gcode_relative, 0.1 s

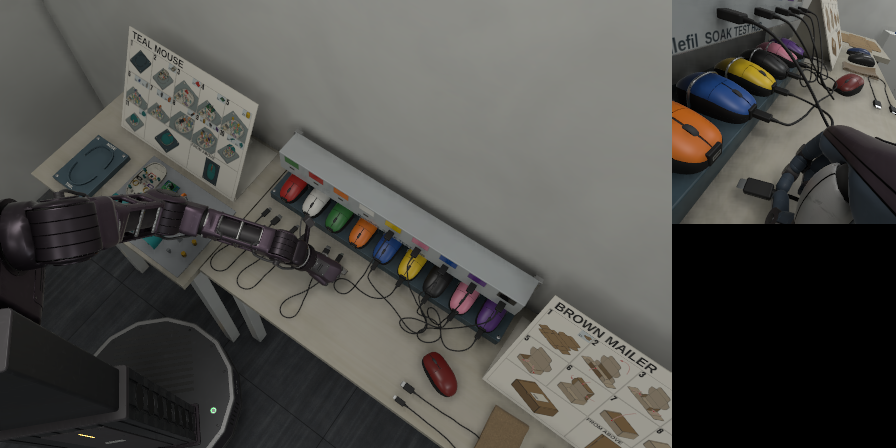R 136 -610 33, 34 -28 -90, -72 -69 -6, 0, tips 15 32 91, 16 44 92, 5 36 57, -8 34 51, -18 34 46. Base. Camera -347 -505 1293, 43 -9 -90, -17 -99 2

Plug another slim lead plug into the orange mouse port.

G91 G1 X3.2 Y-4.4 Z-0.8
